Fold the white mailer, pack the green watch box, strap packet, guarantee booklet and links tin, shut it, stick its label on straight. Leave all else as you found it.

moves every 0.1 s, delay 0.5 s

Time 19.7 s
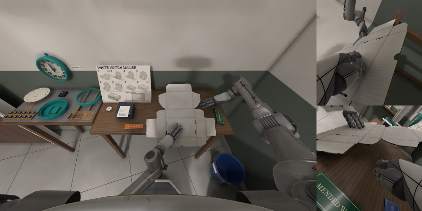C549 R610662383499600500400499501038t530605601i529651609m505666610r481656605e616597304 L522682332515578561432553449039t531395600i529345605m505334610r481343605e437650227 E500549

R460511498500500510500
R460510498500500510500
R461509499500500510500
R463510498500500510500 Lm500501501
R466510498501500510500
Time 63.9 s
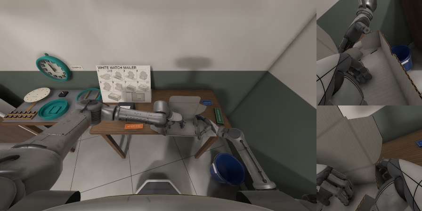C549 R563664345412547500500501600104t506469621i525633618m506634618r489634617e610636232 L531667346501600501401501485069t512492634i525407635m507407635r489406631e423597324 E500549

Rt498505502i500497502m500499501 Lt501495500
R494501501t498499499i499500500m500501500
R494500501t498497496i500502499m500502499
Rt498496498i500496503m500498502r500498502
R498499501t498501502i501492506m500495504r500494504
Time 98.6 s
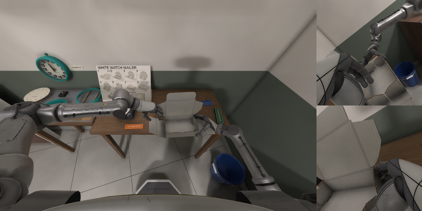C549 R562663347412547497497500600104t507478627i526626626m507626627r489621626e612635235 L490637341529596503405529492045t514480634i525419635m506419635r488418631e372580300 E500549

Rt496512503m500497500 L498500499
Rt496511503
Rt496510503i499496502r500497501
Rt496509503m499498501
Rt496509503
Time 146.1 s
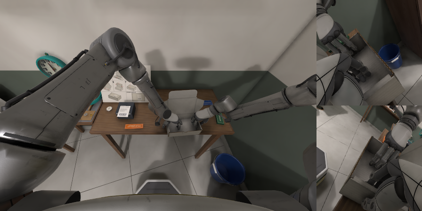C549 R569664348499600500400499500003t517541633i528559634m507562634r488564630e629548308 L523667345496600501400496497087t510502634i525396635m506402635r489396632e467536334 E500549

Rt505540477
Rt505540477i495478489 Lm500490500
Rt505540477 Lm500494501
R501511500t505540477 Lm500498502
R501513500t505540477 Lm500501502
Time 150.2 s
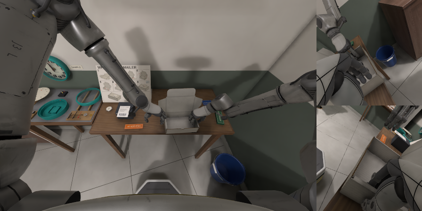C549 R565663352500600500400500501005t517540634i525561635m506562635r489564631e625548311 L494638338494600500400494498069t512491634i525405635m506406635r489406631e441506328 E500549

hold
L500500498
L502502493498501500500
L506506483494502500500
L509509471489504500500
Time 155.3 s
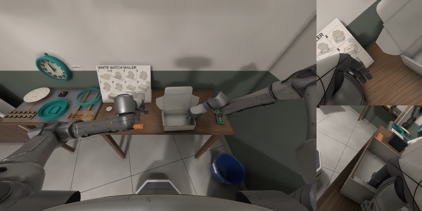C549 R562664357500600500400500501008t517538634i525562635m507563635r489565631e622549314 L474633349500600500488500401069t512491634i525407635m506406635r489406631e388606299 E500549

Rt500498500i500504500m500503500r500502500
Rt499496500i500505500m500504500r500503500
Rm500503500
hold
Rt500497500i500502500m500502500r500503500
Ri500503500m500503500
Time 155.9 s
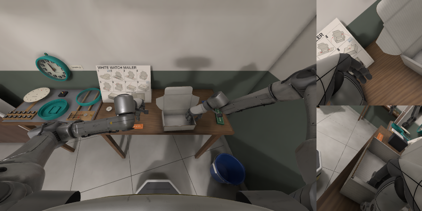C549 R562664357500600500400500501014t516535634i525565635m507566635r489567631e622549314 L474633349500600500488500401069t512491634i525407635m506406635r489406631e388606299 E500549

R500498499r500503500
R500496499t500497500i500503500m500503500r500502500
R499491499
R499482499m500501500
R500473499t500499501
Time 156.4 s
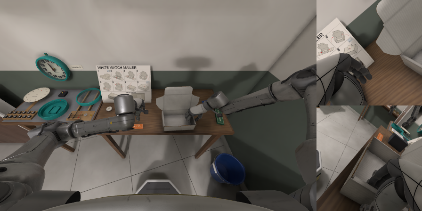C549 R562664357500600500400500501025t515530634i525571635m507571635r489572631e622549314 L474633349500600500488500401069t512491634i525407635m506406635r489406631e388606299 E500549

R504468499500501500500e506481493
R508468499t500498500i500502500m500502500r500503500e511485488
R517473500500501500500t500498500e514490485
R525480501500502500500e515495484
R533487501500503500500t499497500i500503500m500503500r500503500e517502482
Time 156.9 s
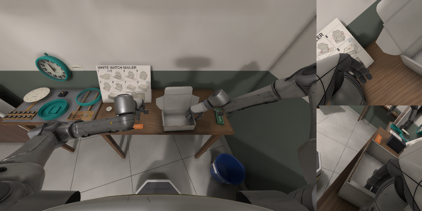C549 R562659357500600500400500502030t515528634i525574635m507574635r489574631e622546313 L474633349500600500488500401069t512491634i525407635m506406635r489406631e388606299 E500549

R539492501499503500500i500502500e517504481
R542496502499503500500t499495500i500505500m500505500r500505500
R541498504500503500500t500498500i500501500m500502500r500501500
R540502506500504500500t499496500i500504500m500504500r500504500
R539504508500504499500t500499500i500501500m500501500r500501500
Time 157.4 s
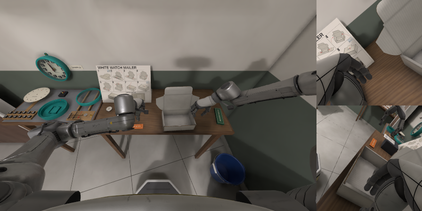C549 R572645357500600501400500505035t514525634i525576635m507576635r489577631e631538304 L474634349500600500488500401069t512491634i525407635m506406635r489406631e388606299 E500549

R538508511500504499500t499495500i500505500m500504500r500505500
R537511513500504499500t500499500i500501500m500501500r500501500
R537514514500503500500t499496500i500504500m500504500r500504500
R535514514501503500500t500499500i500501500m500501500r500501500
R531512513501503499500t499496500i500505500m500505500r500505500
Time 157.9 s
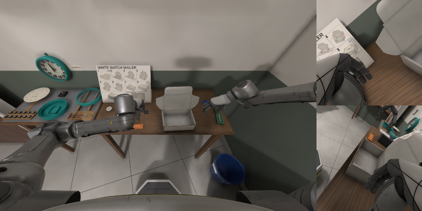C549 R594645360500600500401500511045t514520634i525581635m507582635r489582631e637541297 L474633350500600500488500401069t512491634i525407635m506406635r489406631e388606299 E500549

R527510511500503499500t499493500i500507500m500507500r500507500
R518506507500502499500t499492500i500508500m500508500r500508500
R511503504
R504501501501501499500
hold
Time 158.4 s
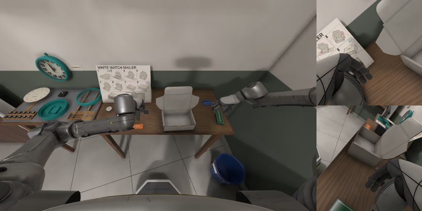C549 R611652367499600500401499516051t513517634i525584635m507585635r489585631e636548298 L474633349500600500488500401069t512491634i525407635m506406635r489406631e388606299 E500549

hold
R499498499
hold
hold
Lt500501500i500498500m500501500
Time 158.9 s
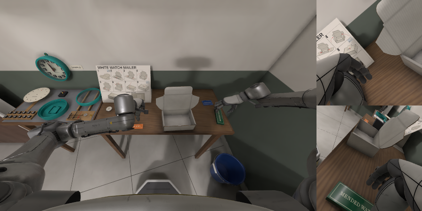C549 R619655370500600500402500519067t512509634i525593635m507593635r489593631e635554299 L474633349500600500488500401069t512491634i525407635m506406635r489406631e388606299 E500549

Lt499505501i498493501m499515496r499509499
Lt498509501i495491501m499533479r499534486
Lt498512500i494486499m500543455r500546465
Lt498513499i494491499m501531452r501540450
Lt498510498i496494499r502519458
Li498496499
Lm500500496r501501492
Lr500499495
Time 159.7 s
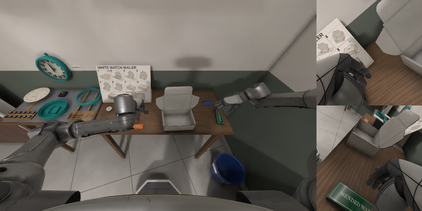C549 R619655370500600500402500519068t512509634i525593635m507593635r489593631e635554299 L474633349500600500488500401067t511498635i521398636m505431623r488428624e388606299 E500549

R499507499 Lr500499496
R499519499
R499525499
R499523499t500501500i500499500e491520509
R499517499t500503500m500499500r500498500
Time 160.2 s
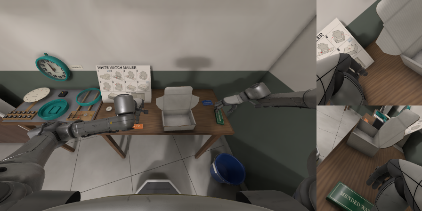C549 R619655370500600500402500519068t512509634i525593635m507593635r489593631e635554299 L474633349500600500488500401073t509510633i517388635m506453581r489458575e388606299 E500549

R498511499t500507500i500496500m500498500
R498505499t500501500i500499500
R499501499
R500499499500501500500
Rt500499500i500499500
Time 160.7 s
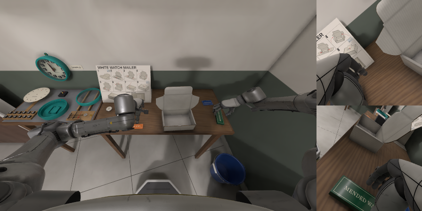C549 R619664370500600500402500519067t512509634i525593635m507593635r489593631e633561301 L474633349500600500488500401074t509510633i517388634m506453580r489457572e388606299 E500549

Ri500499500r500497500
R499499498t500505500i500497500m500498500
Rt500501500i500498500r500499500
R499499499t500502500m500499500r500499500
Rt500505500i500496500m500498500
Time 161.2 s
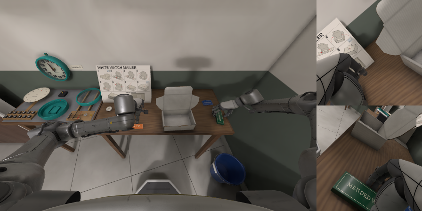C549 R618667370500600500402500520063t512512634i525591635m507591635r489592631e632564302 L474633349500600500488500401074t509510633i517388634m506453580r489457572e388606299 E500549

Rt500500499i500499500
Rt500499500m500499500
Rt500499500i500499500m500497500r500497500
Rt500504500i500498500m500499500r500495500
Rt501510500i500495500m500498500
Rt500502500i500497500m500497500r500498500
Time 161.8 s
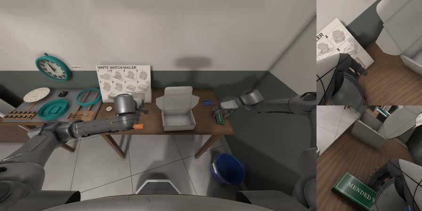C549 R619667370500600500402500520058t513514634i525588635m507589635r489589631e632564302 L474633349500600500488500401074t509510633i517388634m506453580r489457572e388606299 E500549

Rt500501500i500499500m500498500r500499500
Rt500503500i500497500m500497500r500495500
Rt500499500i500499500r500499500
Rt500499500m500499500
Rt500499500m500497500
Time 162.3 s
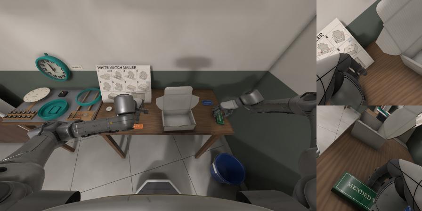C549 R619667370500600500402500520052t513518634i525585635m507587635r489585631e632564302 L474633349500600500488500401074t509510633i517388634m506453580r489457572e388606299 E500549

Rt500505500i500498500m500499500
Rt501509499i500495500m500498500r500499500
Rt501513498i499494499m500497499
Rt501511498i499494499
Rt501512498i499493499m500495499r500498500
Rt500511498
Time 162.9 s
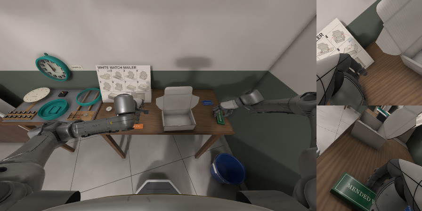C549 R619667370500600500402500520047t513519634i525582635m507582636r489583631e632564302 L474633349500600500488500401074t509510633i517388634m506453580r489457572e388606299 E500549

Rt500511498
Rt500511498i500493499
Rt500512498
Rt500512498
Rt500512498
Rt500512498
Rt500512498
Rt500512498
Rt500512498
Rt500512498
R498498498t500512498
Rt500512498
Rt500512498
Rt500512498
Rt500512498
R499496499t500512498 L499500499t500498501i500502501
R499486499t500512498 L498503499500499500500
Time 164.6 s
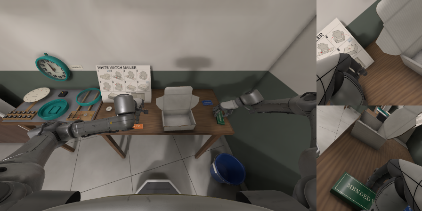C549 R618667370500600500402500520044t514521634i525581635m507581635r489582631e632564302 L474633349500600500488500401074t509510633i517388634m506453580r489457572e388606299 E500549

R499476498t500512498 L497506498t501495501
R497470497500503500500t500512498 L497508498500498500500i500503501
R494469496500507500500t500512498 L496508498t500495501i500506502m500500499r500500499
R489473494500514500500t500512498 L497508498500498500500t500499500i500503501m501500500r499500500
R485479492500520500500t500512498 L496508498500498500500t501497500i500503500r499500500
R481486489500526500500t500512498 L497508499500498500500r500500501
R479489489500529500500t499512498 L497507499t501497499i500502499r501500500
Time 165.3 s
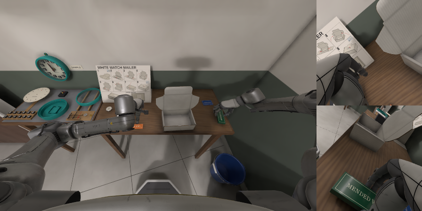C549 R618661370500600500402500520044t514521634i525581635m507581635r489582631e634557300 L473635349500600500489500401069t509507634i517390635m506453580r489457572e388607298 E500549

R478491488500530501500t499512498 L497507499500498500500t501497499i500503499m499500500
R477491488501530501500t499512498 L496508499t501496500i500504500
R478491488501530500500t499512498 L496508499500498500500t501495500i500505500
R478491488500530500500t499512498 L496508498501498500500t500496501
R478492488500530500500t499512498 L497508498t500492501i500508501m500500498r500500498
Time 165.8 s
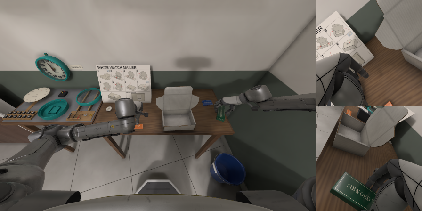C549 R613651367501600500412501547044t514521634i525581635m507581635r489582631e641546292 L472639349500600500492500400062t510502634i517396636m507453580r489457571e387609296 E500549

R477492489501530500500t499512498 L497508499500498499500t500497500i499502500m501500500r499500500
R473493490501527500500t499512498 L497508499t501497499i500504499
R467494491500523499500t499512498 L497508499500498500500t501498498i500502498m500500501r500500501
R458496494500516499500t499512498 L497508499t501496495i500504496
R450497496500509499500t499512498 L497508499500498500500t501496495i500504495
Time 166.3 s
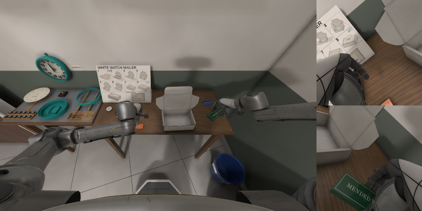C549 R600647361500600499454500589044t514521634i525581635m507581635r489582631e645539282 L470644349500600500496500400052t511496634i517402636m506453580r490457571e387612293 E500549

R443499498t499512498 L496508499500498500500t501496495i500504495e499501498
R439499498500501500500t499512498 L496507498500498500500t501496495i500504495e499500498
R437499499500500500500t499512498 L497507498t501496495i500505495
R437500499t499512498e464515544 L497508498500498500500t500497500i500503500
R440506499t499512498e460518542 L497507499t500494500i500506500m500500497r500500497
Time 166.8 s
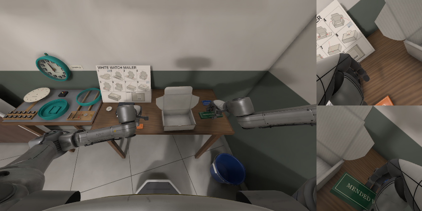C549 R584645357500600500493500600044t514521634i525581635m507581635r489582631e642543290 L469649349500600500499500400042t512489631i516409633m507453580r489457571e387614291 E500549

R446511499t499512498e460520537 L498505499501499500500t500499499i500502497m500500501r499500500
R457519499t499512498e466523528 L499503499501499500500t501498496i500502496m500500501r500500501
R469523499t499512498e472524520 L499502498t500501499i500497500r500500502
R481520499t499512498 Lt500497500i500502500m500500499r500500499
R490514500t499512498 Lt500501500i500501499m500500499r500500501
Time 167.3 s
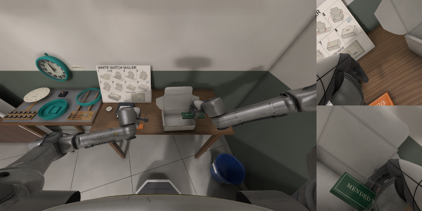C549 R556645357500600500495500600044t514521634i525581635m507581635r489582631e630549306 L468653349500600499502499400033t514484625i517415626m507453580r489457571e387615289 E500549

Rt499512498 Lt500501501i500499500m500500499r500500501
R500501499t499512498 Lt500497499i500502499m500500499r500500499
Rt499512498 Lt500499498i500500499m500500501r500500499
R500499499t499512498 Lt500499498
Rt499512498 Lr500500501
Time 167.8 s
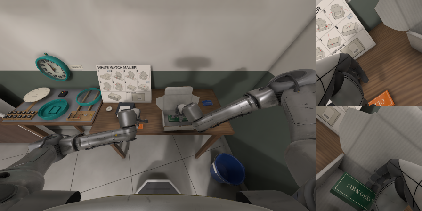C549 R536655356500600500495500600044t514521634i525581635m507581635r489582631e614560320 L468655348500600500503500400030t514481624i517417626m507453580r489457571e388615288 E500549

Rt499512498
Rt499512498 L501499499
R501499499t499512498
Rt499512498
Rt498512498
Rt498512498
Rt498512498
